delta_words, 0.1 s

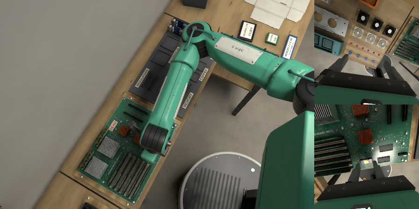R -10 949 169, 0 100 0, 48 0 88, 39. L -172 757 -197, 0 100 0, 27 0 96, 110. Base. Camera 981, 0 94 35, 100 0 0

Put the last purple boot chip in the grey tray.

R down 3 tipaway 0 L right 0 tipaway 0 B500500500
